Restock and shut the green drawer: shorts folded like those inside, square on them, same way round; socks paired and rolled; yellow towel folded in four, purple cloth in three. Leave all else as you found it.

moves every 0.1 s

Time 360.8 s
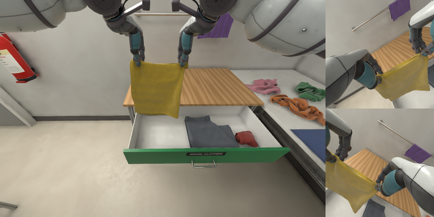C542 R522544375492599507496493600000t526551652i530572655m506567653e630526304 L476543375507600507495507400001t516450651i529430653m505427654e366499293 E500542

R502510505 L501510505
R504520510 L502519509
R505525513500499500500 L503525511
R505525512 L503524511e503509507
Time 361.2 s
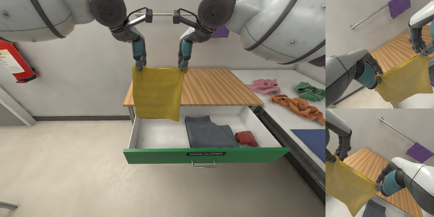C542 R523551379492600506495493600000t526551652i530572655m506567653e630529303 L477550379507600507495507400001t516450651i529430653m505427654e367502295 E500542

R503524509 L501524509e503508506
R502523507 L500522507e502508505
R501523507 L500522506e502509505
R501523507 L500523507e502509505
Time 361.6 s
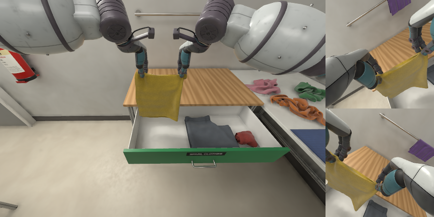C542 R524561382492599506495493600000t526551652i530572655m506567653e631534304 L477560382507600507495507400001t516450651i529430653m505427654e369505298 E500542

R501525507 L500523507
R501523507e501507499 L499523506
R501524506 L499523506500499500500
R500522505 L499522505
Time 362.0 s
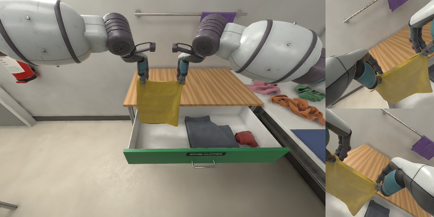C542 R524571385492599506495493600000t526551652i530572655m506567653e631539303 L477570385507600507496507400001t516450651i529430653m505427654e369510300 E500542

R501524505 L499523505
R501524505 L499522505
R501523505 L499523504e501508503
R500523504 L499522504
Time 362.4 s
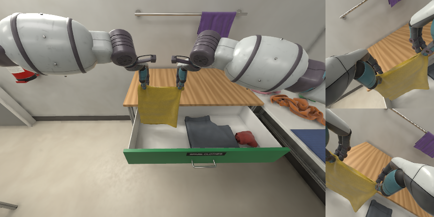C542 R524580387492600506495493600000t526551652i530572655m506567653e631544303 L477579387507600507496507400001t516450651i529430653m505427654e370514302 E500542

R501522502e502508498 L500522503
R501521502 L500521502
R501514501 L499513501
hold
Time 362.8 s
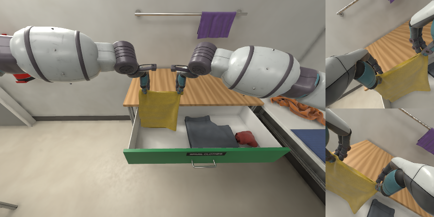C542 R524587388492599506495493600000t526551652i530572655m506567653e631547303 L477586387507600506496507400001t516450651i529430653m505427654e370518303 E500542

hold
hold
hold
hold
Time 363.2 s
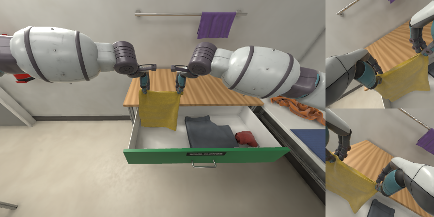C542 R524587388492599507495493600000t526551652i530572655m506567653e631547303 L477586388507600507496507400001t516450651i529430653m505427654e370518303 E500542

hold
hold
hold
hold
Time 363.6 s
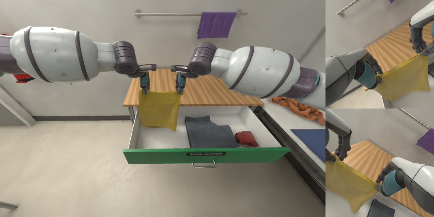C542 R524587388492599507495493600000t526551652i530572655m506567653e631547303 L477586388507600507496507400001t516450651i529430653m505427654e370518303 E500542

hold
hold
hold
hold
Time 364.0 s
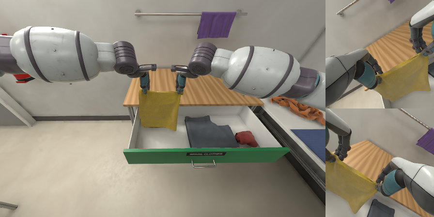C542 R524587388492599507495493600000t526551652i530572655m506567653e631547303 L477586388507600507496507400001t516450651i529430653m505427654e370518303 E500542

hold
hold
hold
hold
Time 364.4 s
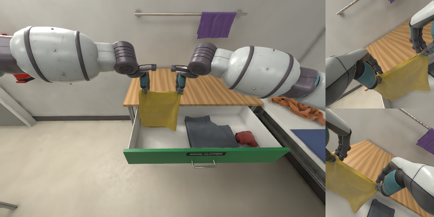C542 R524587388492599507495493600000t526551652i530572655m506567653e631547303 L477586388507600507496507400001t516450651i529430653m505427654e370518303 E500542

R503503498 L502503498
R505507496 L505507496
R506509495 L506509495
R506509495 L505508494
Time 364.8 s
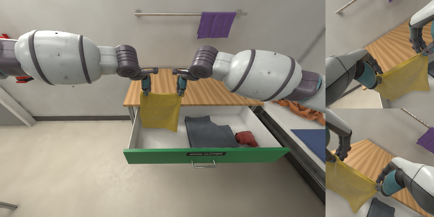C542 R526590386492599507495493600000t526551652i530572655m506567653e632548302 L479589386507600507496507400001t516450651i529430653m505427654e371519304 E500542

R505508494 L503507493
R503508492 L502507492
R502507490 L501507491
R501507490 L500507490e497501498
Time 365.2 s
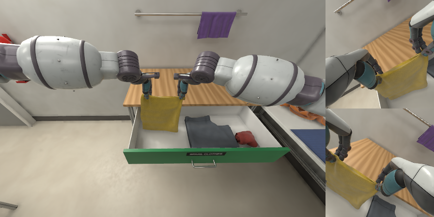C542 R527593383492599507495493600000t526551652i530572655m506567653e635550300 L480592383507600507496507400001t516450651i529430653m505427654e371521304 E500542

R501506489 L500506488e498500498
R501506487 L500505487e496501497
R501507485 L499506485e495501496
R501506485 L499505486
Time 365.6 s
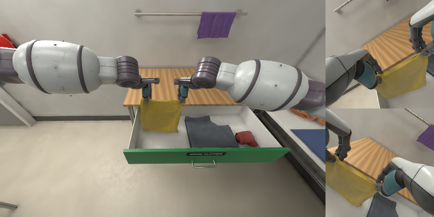C542 R527596378492599507495493600000t526551652i530572655m506567653e636551298 L480595377507599507496507400001t516450651i529430653m505427654e369521303 E500542

R501506485e505499495 L500505485
R501505485 L500505485
R501505486 L500506485
R501507485 L499506486
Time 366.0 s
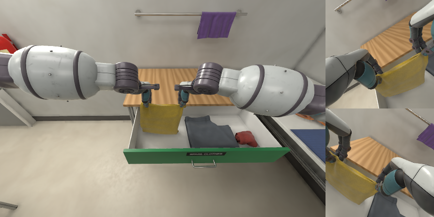C542 R527598372492599507495493600000t526551652i530572655m506567653e638552296 L480597371507599507496507400001t516450651i529430653m505427654e368523302 E500542

R501506486 L500505486
R501506486 L500505486
R501506486 L500505486
R501506485 L499505486e497501498
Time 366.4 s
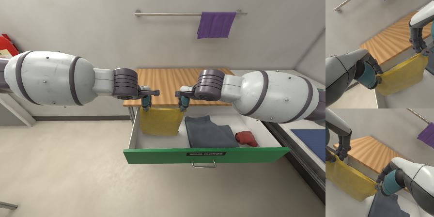C542 R527601366492599507495493600000t526551652i530572655m506567653e640553293 L480600365507599507496507400001t516450651i529430653m505427654e366524301 E500542

R501506485 L499506485e497499498
R501505486 L500506485
R501505486 L500505485
R501505486 L499505486
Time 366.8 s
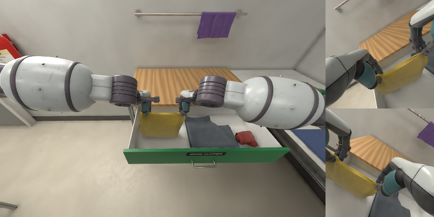C542 R527603360492599507495493600000t526551652i530572655m506567653e642555291 L480602360507599507496507400001t516450651i529430653m505427654e365525300 E500542

R500504491 L499503491
hold
hold
hold
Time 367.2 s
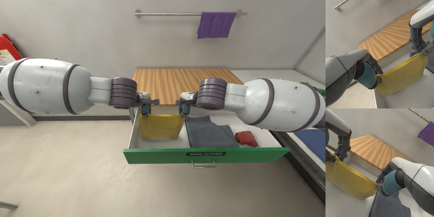C542 R527604358492599507495493600000t526551652i530572655m506567653e642555291 L480603358507600507496507400001t516450651i529430653m505427654e365526300 E500542

R501500499
hold
hold
hold
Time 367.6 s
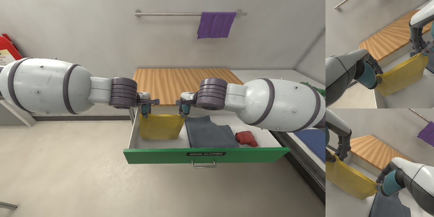C542 R527603358492599507495493600000t526551652i530572655m506567653e642555291 L480603358507600507496507400001t516450651i529430653m505427654e365526300 E500542

hold
hold
hold
R501497497499499500500e500494500 L500496497
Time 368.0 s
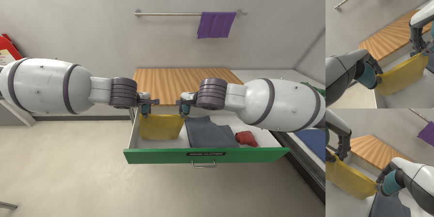C542 R527603358492599507495493600000t526551652i530572655m506567653e642555291 L480603357507600507496507400001t516450651i529430653m505427654e365526300 E500542

R501494494 L500493494
R501493492 L499492493499500500500
R501493492 L499494492
R501495492499500499500 L500495492
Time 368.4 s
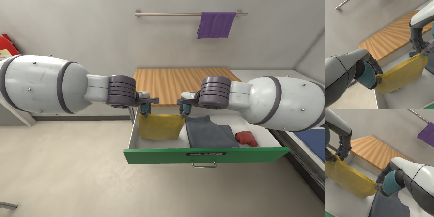C542 R527601355492600506494493600000t526551652i530572655m506567653e643553290 L480600355507600506496506400001t516450651i529430653m505427654e364525299 E500542

R501497492 L500497492499500500500
R500499491498500500500 L499498491498500500500
R501499491498500500500 L499499490498500500500e500494498
R501499490497500499500 L499499490497501500500e498494497
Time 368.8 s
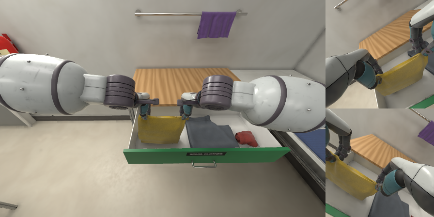C542 R527600351493600503495496600000t526551652i530572655m506567653e644553289 L480599350508600504496504400001t516450651i529430653m505427654e363523298 E500542

R501500490 L500499490
R500500490498500500500 L499499490497500501500
R501501490497500500500 L499500489
R501500493 L500499493
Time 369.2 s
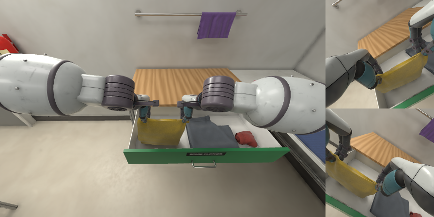C542 R527600347493600500495500600000t526551652i530572655m506567653e644553289 L480599346507600501495501400001t516450651i529430653m505427654e363523298 E500542

L500500497499500500500
hold
hold
hold
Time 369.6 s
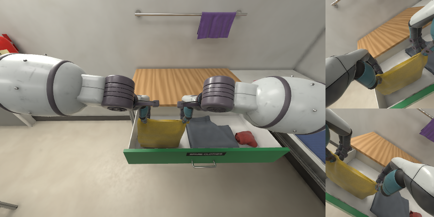C542 R527601346493600500495500600000t526551652i530572655m506567653e644553289 L480600346507600500496500400001t516450651i529430653m505427654e363523298 E500542

hold
hold
hold
hold
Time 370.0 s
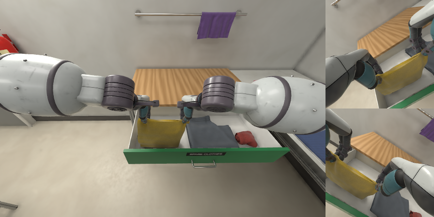C542 R527601346493600500495500600000t526551652i530572655m506567653e644553289 L480600346507600500496500400001t516450651i529430653m505427654e363523298 E500542

hold
hold
hold
hold
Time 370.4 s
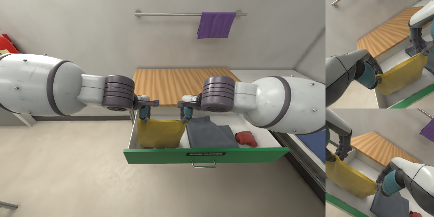C542 R527601346493600500495500600000t526551652i530572655m506567653e644553289 L480600346507600500496500400001t516450651i529430653m505427654e363523298 E500542

hold
hold
R501503500 L499503500
R501507500 L499506500
R500509500 L500508499
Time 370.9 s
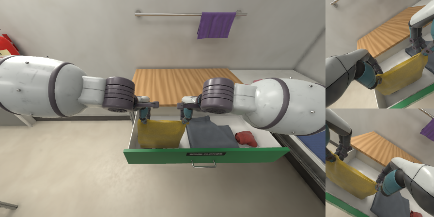C542 R527602346493600500495500600000t526551652i530572655m506567653e644553289 L480601346507600500496500400001t516450651i529430653m505427654e363524298 E500542

R500509500 L500508499
R501509499 L499509499i500518493
R501509499 L499509499
R501509499 L500509499e502502502
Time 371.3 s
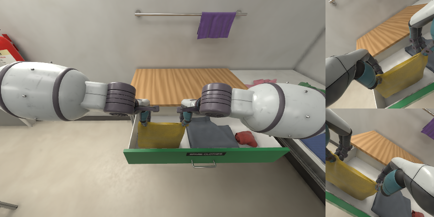C542 R527606346493600500495500600000t526551652i530572655m506567653e644555288 L480605346507600500496500400001t517450651i530430654m505427654e363526298 E500542

R501509499499499500500e501500499 L500509499499500500500t508473489
R501509498498499500500 L500509498m501512496
R500508497 L499508497499500500500
R500511495498500499500 L499510495498500500500i499518492m501512495
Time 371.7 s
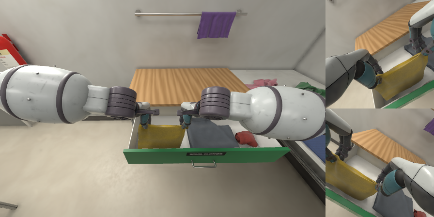C542 R527609345493600498494502600000t526551652i530572655m506567653e644556288 L480608345507600498496499400001t517450651i530430654m506427655e364527299 E500542

R500509495 L499509495498500500500t508472488
R501509495499500500500 L500510495
R501510495499500500500 L500510494498500500500
R501511494498500500500 L500509493
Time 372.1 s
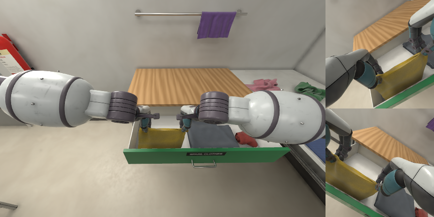C542 R527613343493600496494504600000t526551652i530572655m506567653e644558288 L480612342507600496496496400001t517450651i530430654m506428655e364529299 E500542

R500510494 L499509494499500500500
R500506496 L499506496i499518492
hold
hold
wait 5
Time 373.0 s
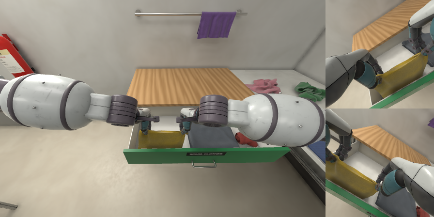C542 R527615341493600495494505600000t526551652i530572655m506567653e644559287 L480614341507600495496495400001t517450651i530430654m506428655e364531299 E500542

R501494501 L499493501
R501487502501500500500 L499486502501500500500
R501483503502500500500e501490501 L500483503e499488497
R501483503e500489502 L500483503502500500500e500488498
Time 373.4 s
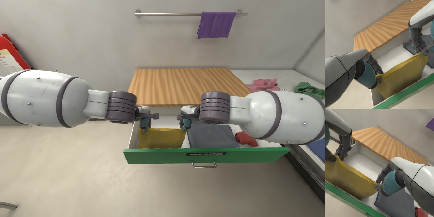C542 R527611342493600496494503600000t526551652i530572655m506567653e645557287 L480610342507600496495496400001t517450651i530430654m506428655e363529299 E500542

R501483504502500499500e499490503 L500482504e499489499
R500483504 L499483504502500500500e498491497
R500482504502500500500 L499482505
R500482504 L499481504502500500500
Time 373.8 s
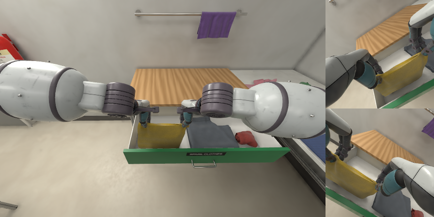C542 R527604344493600499494501600000t526551652i530572655m506567653e645553288 L480603344507600499495499400001t517450651i530430654m506428655e363525298 E500542

R501482505501500500500 L500481505
R501481505501500500500 L500481505501500500500
R501481506502500500500 L499481506501500500500
R500481506 L499481506501500500500e500488497
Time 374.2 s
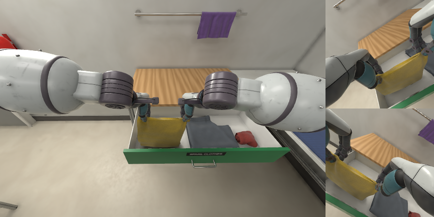C542 R527596346493600501494499600000t526551652i530572655m506567653e644551289 L480595346507600501496501400001t517450651i530430654m506428655e362522297 E500542

R500481507 L499480507501500500500e500487497
R501480507501500500500 L500479507501500500500e499488497
R501480507 L500480507501500500500e501490498
R501482507501500499500 L500481507501500500500e501490498
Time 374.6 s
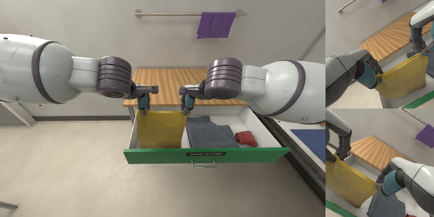C542 R527588349492600502495497600000t526551652i530572655m506567653e644547290 L480587349507600502496503400001t517450651i530430654m506428655e362517296 E500542

R500488505 L499487505e500495498
Le500499499
hold
hold
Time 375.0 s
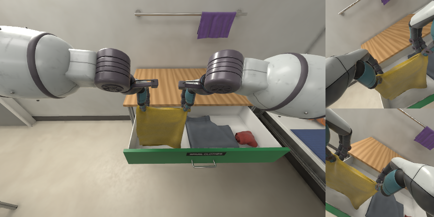C542 R527585350493600503495497600000t526551652i530572655m506567653e643545291 L480584350507600503496503400001t517450651i530430654m506428655e362515295 E500542

hold
hold
hold
hold
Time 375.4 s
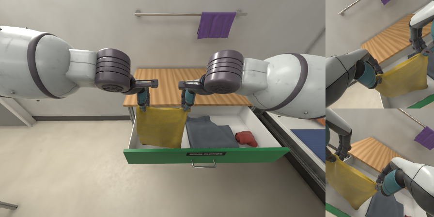C542 R527585350493600503495497600000t526551652i530572655m506567653e643546291 L480584350507600503496503400001t517450651i530430654m506428655e362516295 E500542

hold
hold
hold
R501505503 L500505502
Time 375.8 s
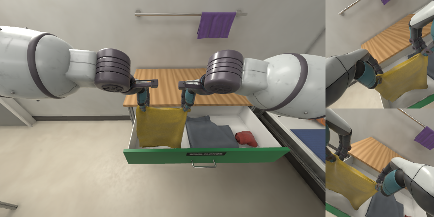C542 R527585350493600503495497600000t526551652i530572655m506567653e643546291 L480584350507600503496503400001t517450651i530430654m506428655e362516295 E500542

R501510505 L500511505
R501513507 L499513507
R501513508 L499512508
R501512509e501502500 L499510508
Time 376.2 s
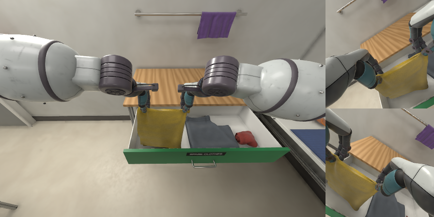C542 R527590353493600502495497600000t526551652i530572655m506567653e643548291 L480589353507600503496503400001t517450651i530430654m506428655e363518297 E500542

R501510509501500500500 L500509509501500500500e503501503
R501508510 L500508510e502503503
R501507510501500500500 L499507511501500500500e503505503
R500507512 L499507512501500500500e503503503
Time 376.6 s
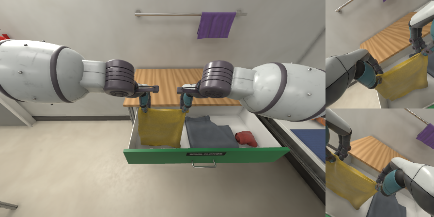C542 R527593357493600503495496600000t526551652i530572655m506567653e642549292 L480592357507600504496504400001t517450651i530430654m506428655e364520298 E500542

R500507513502500500500 L499507512502500500500
R501505514 L499505513
R501506513 L499505514
R500506514501500500500 L500505514502500500500
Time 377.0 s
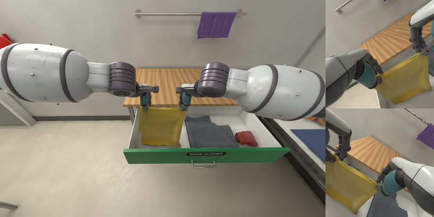C542 R527595363493600505495495600000t526551652i530572655m506567653e641550293 L480595363507600505496505400001t517450651i530430654m506428655e365521300 E500542

R500506514502500500500 L500506514
R501506514 L499506514
R501506514 L499504514501499500500
R500506513501500500500 L499504513502499500500e503500503
